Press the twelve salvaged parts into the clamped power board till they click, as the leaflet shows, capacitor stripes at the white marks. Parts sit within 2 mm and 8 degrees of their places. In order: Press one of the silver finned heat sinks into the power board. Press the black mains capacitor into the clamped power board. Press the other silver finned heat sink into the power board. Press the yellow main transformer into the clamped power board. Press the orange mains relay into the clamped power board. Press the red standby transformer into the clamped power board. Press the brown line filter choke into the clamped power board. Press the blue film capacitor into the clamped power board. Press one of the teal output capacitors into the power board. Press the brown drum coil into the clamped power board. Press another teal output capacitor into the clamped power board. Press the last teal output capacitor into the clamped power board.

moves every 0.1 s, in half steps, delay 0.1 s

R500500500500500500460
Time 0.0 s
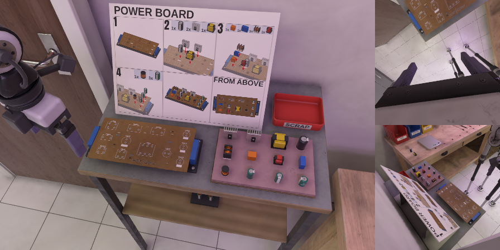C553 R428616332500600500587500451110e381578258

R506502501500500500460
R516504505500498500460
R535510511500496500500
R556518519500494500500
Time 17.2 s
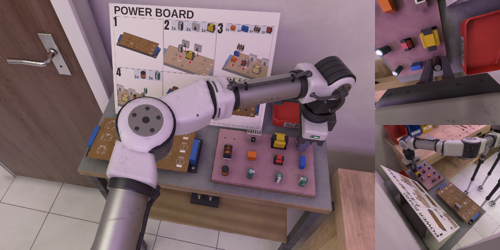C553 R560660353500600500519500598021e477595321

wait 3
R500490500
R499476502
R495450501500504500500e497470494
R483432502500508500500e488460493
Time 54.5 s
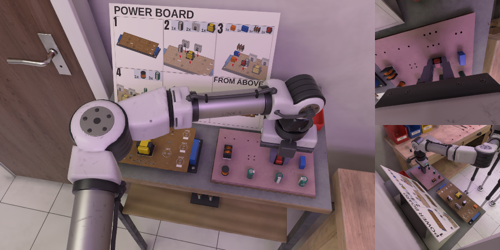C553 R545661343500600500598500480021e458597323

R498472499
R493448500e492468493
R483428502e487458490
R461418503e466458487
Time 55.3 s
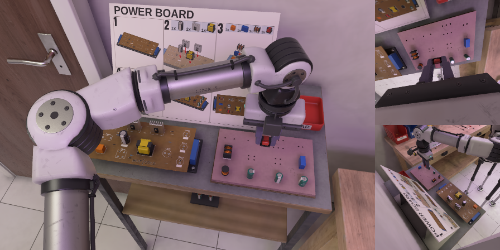C553 R531640344501600500598499480021e445586319

R392498507e407500469
R392500507e410502464
R392500507e412506460
R392498507e417506456
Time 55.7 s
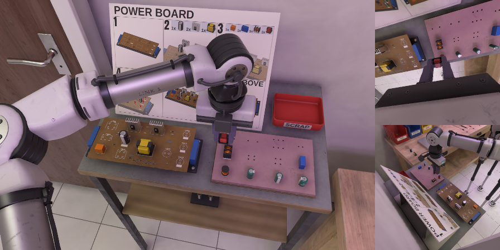C553 R508639346501600500598499480021e424585312

R389500507e421506452
R392500507e425512450
R392498507e432510446
R392500507e435508444
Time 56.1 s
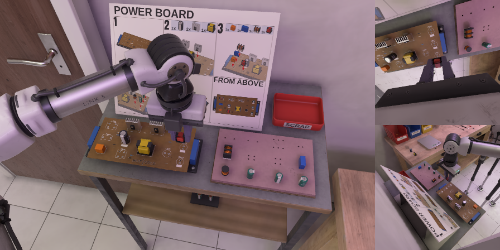C553 R484638347501600500598499480021e407588301

R392502507e442512445
R394512508e446516446
R398524508e451522449
R420544507e461526459
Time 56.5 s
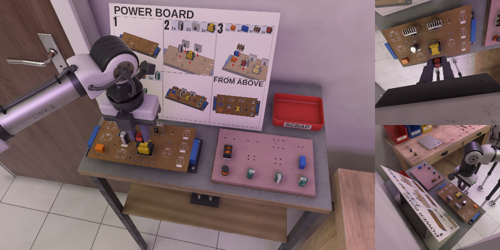C553 R460639348501600500598499480021e393590289

R445558503
R471550502
R490534501
R498516499
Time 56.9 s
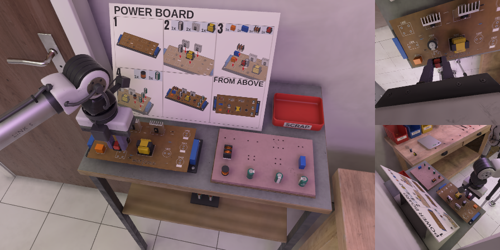C553 R447650349500600500598500480021e387597283

R500504500
hold
hold
R500510500
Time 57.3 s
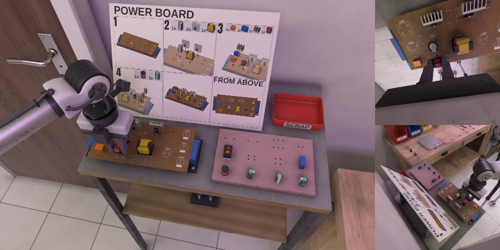C553 R446652349500600500598500480021e387598283

R500518500
R500518500
R500512500
R500510500
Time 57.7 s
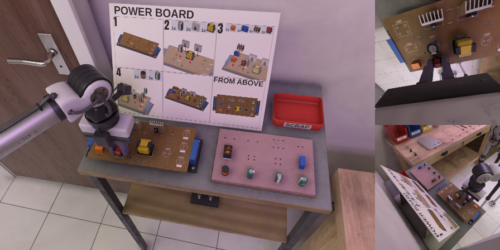C553 R446655349500600500598500480021e386599283

R500510500
hold
R500502500
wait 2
R500508500
R500514500
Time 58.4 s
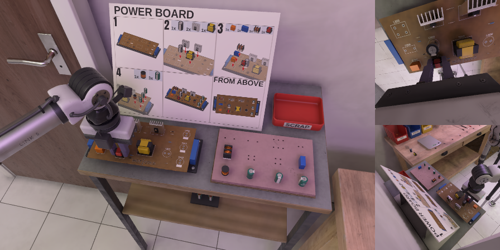C553 R447657349500600500598500480021e386601283

R500518500
R500522500
R500522500
R500520500
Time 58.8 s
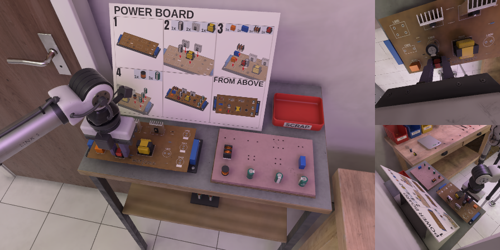C553 R447657349500600500598500480021e386601283

R500508500e499494497
R500498500
R500496500
hold
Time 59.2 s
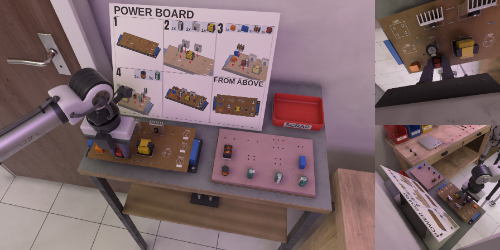C553 R447657349500600500598500480021e386600283

hold
R500496500500498500510
R500498500500498500509
hold
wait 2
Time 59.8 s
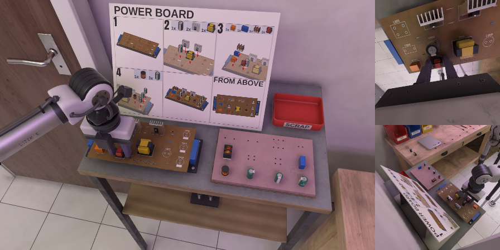C553 R447657349500600500598500481031e386600283

hold
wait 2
R500490500
R500474500
R507452500
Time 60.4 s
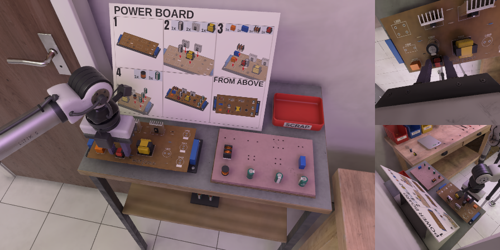C553 R447655349500600500598500481030e386600283

R522440499500502500504
R556452500e530468531
R588474500e544472548
R604490500e552484558
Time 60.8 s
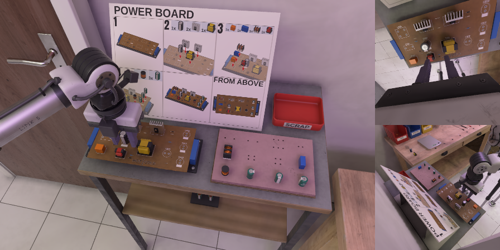C553 R455644349500600500598500480034e390594286

R607500500e555494560
R607504500e559492557
R606504501e566492557
R606504501e570496555
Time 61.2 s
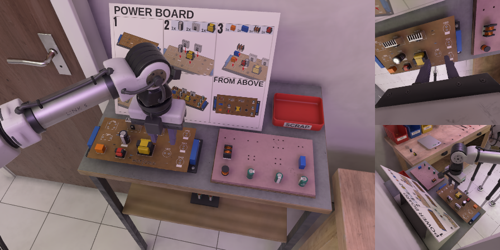C553 R479644349500600500598500480034e402591299

R607506500e574498552
R605510499e576500549
R600516498e576504544
R586530499e567512536
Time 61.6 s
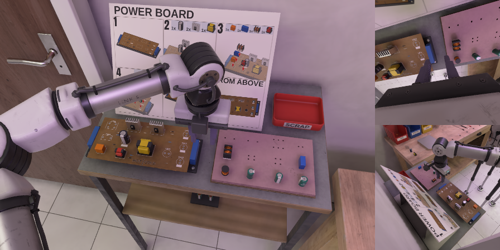C553 R502646349500600500598500480034e419590310

R567538500
R539536500
R516528500
R504516500
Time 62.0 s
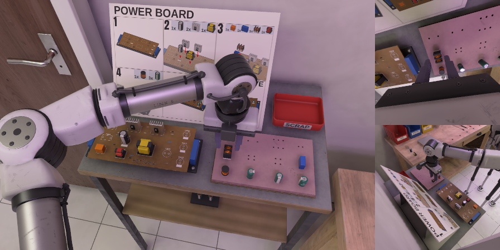C553 R514653349500600500598500480034e430594317

R500504500
hold
hold
R499510502
R497522501
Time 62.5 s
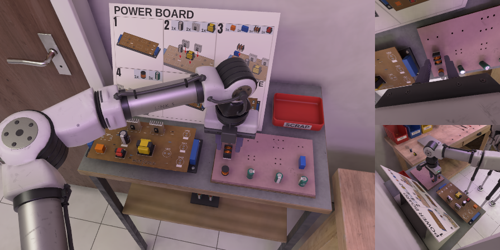C553 R514655349500600500598500480034e431595317

R498530499
R500528500500500500475
R500518500
R500508500e498498499
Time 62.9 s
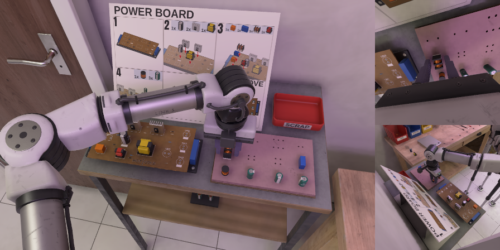C553 R514660349500600500598500480034e430598318

R500504500e503492499
Re498498499
hold
hold
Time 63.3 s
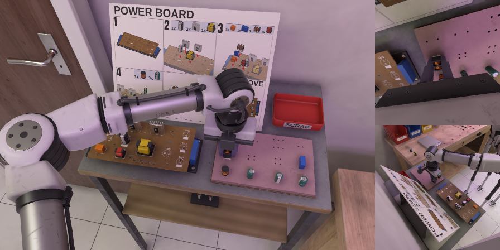C553 R514661349500600500598500480019e430598317

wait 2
R500490500
R500474500
R495450501500506500500
R486430504500516500500e494466490
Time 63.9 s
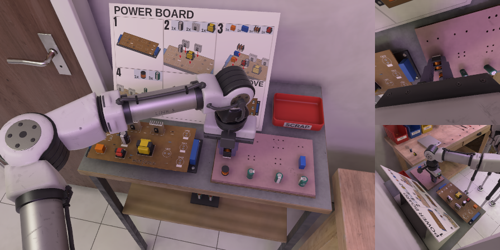C553 R514659349500600500598500480019e430597317

R470424508500524500500e481466484
R453428514500530500500e470474480
R441448519500534500500e461488480
R436468518500536500500e461496480
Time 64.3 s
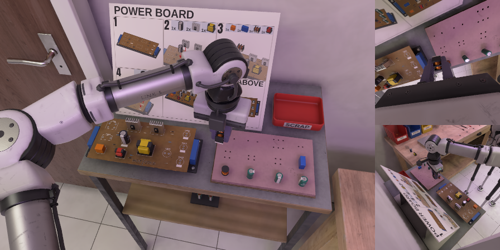C553 R508643351501600500593500464019e426590314

R436484518500538500500e458506480
R435494520499538502500e460512481
R435498520499536502500e463510481
R433500519500536500500e462508478
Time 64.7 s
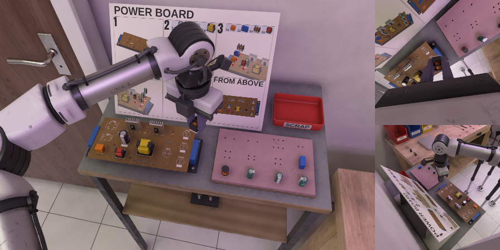C553 R493639355501600500579499439019e417591310

R433500519500536500500
R433498519500536500500
R436498518500536500500
R435500520502536501500
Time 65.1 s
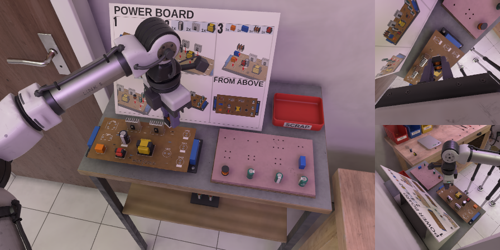C553 R479638359501600500560499420019e409594305

R433500519502536501500e473506479
R433500519500536500500e474500478
R433498519500536500500
R436500518499538502500
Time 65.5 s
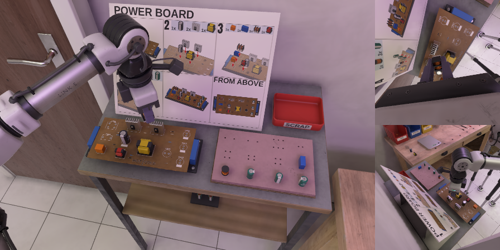C553 R464638364501600500536500407019e402596300

R435502520499538502500
R435506520500536500500
R433514519502536501500e479512481
R436526518502536501500e481512482
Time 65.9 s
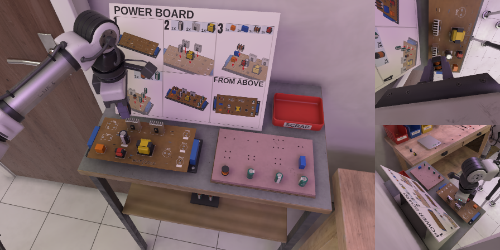C553 R450639368501600499508499400019e398599297

R447542515500532500500
R461554512500524500500
R478548506500516500500
R492532502502508501500
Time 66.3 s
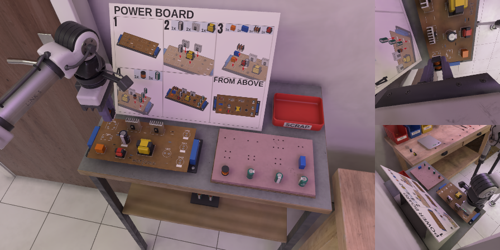C553 R438647371501600499485500401019e395604294

R500516500
R500504500500502500500
R500500500
hold
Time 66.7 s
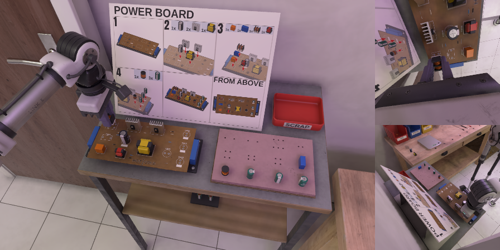C553 R437652371500600500481500402019e394607294

hold
R500508500
R499516502
R499516502
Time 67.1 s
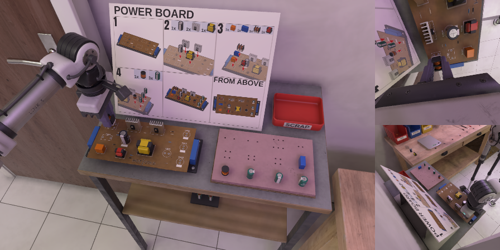C553 R437653371501600500480500402019e394607294

R500512500
R501510498e498498496
R500510500
R500506500
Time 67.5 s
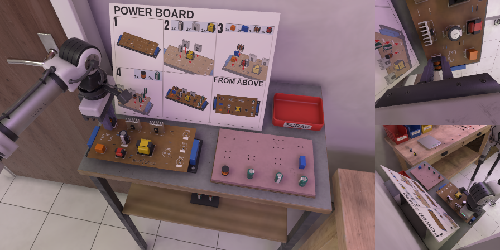C553 R437656371501600500480500402019e394608294

hold
hold
R500506500
R500512500
R500518500
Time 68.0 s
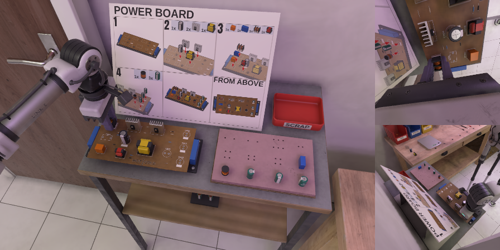C553 R437657372501600500480500402019e394608294

R500522500
hold
R498518499
R498508499
R498498499
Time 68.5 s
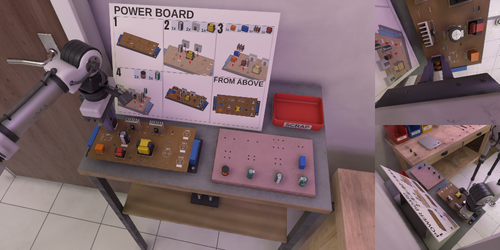C553 R437657372501600500480501402019e394609294

R498494499
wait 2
R498496499500500500510
R498498499500500500509
hold
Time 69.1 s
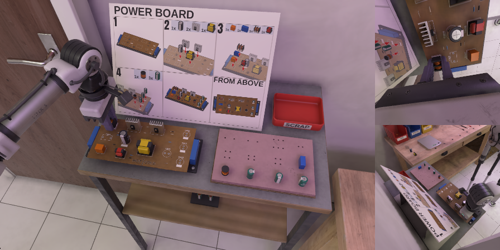C553 R437657372501600500480500402019e394609294

hold
hold
hold
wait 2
R500488500
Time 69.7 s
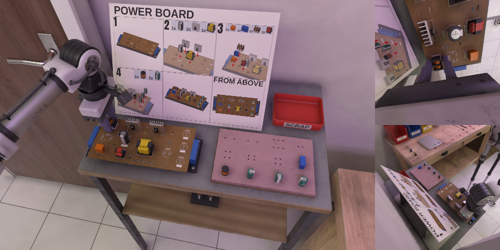C553 R437656371501600500480500402028e394609294

R503474499
R511452497500496500500e505470503
R525438493500490500497e511462509
R555450486500478500500e517470515
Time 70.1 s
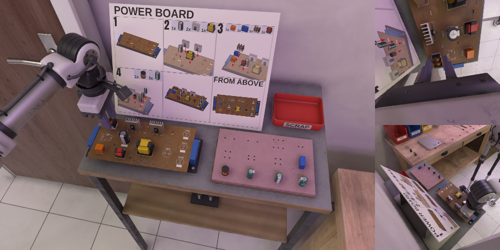C553 R438651371501600500482500402028e394606294

R585474478498468499500e525482524
R600490475498464499500e527488525
R603498474500464500500e533494531
R601502473500462500500e538494534
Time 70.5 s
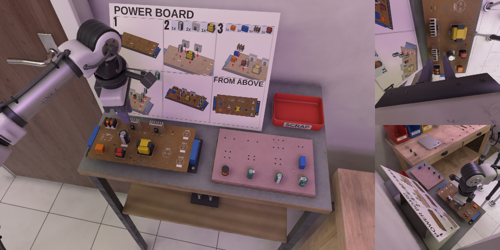C553 R454643367501600500503500400025e399601298

R601504473500462500500e539492532
R601504473500464500500e544488532
R600504475498462499500e551494536
R600504475498462499500e555494537
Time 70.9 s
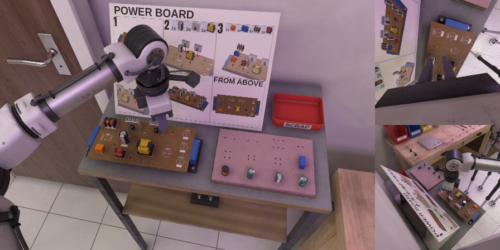C553 R477644361500600500531500405025e408599305

R600504475500462500500e557490533
R601504473501462498500e561486531
R601504473501464498500
R600502475500464500500
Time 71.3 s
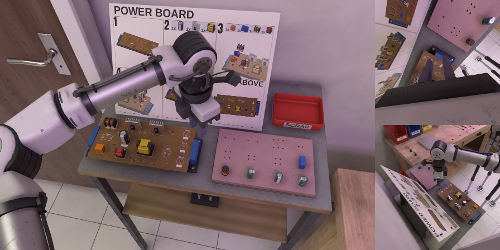C553 R499645356500600500557500418025e421596313

R600504475500462500500
R600504475500462500500e576490524
R601504473500462500500e581486519
R601504473501462498500e585492517
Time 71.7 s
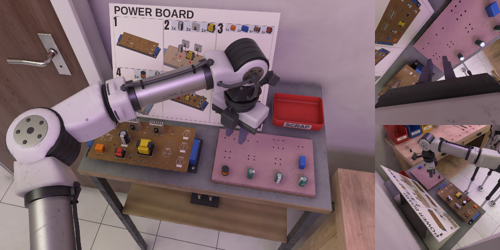C553 R521646350500600500577500437025e437595319

R600504475501464498500e585496513
R600506475501464498500e587498509
R598514474500464500500e588502505
R585528478500468500500e575512502
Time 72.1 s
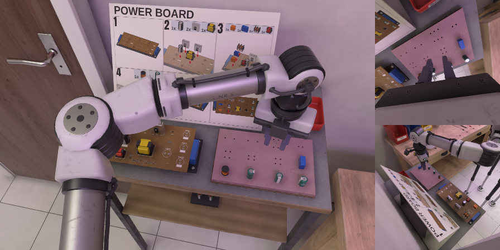C553 R543647345500600500592500461025e457593322

R566538483501474498500e562516501
R538536490501484498500
R516528496501492498500
R504516500
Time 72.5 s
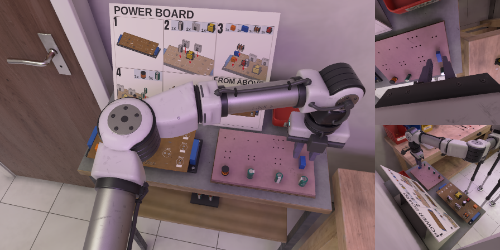C553 R558654341500600500598500480025e470596322

hold
hold
hold
R500508500
R498518499
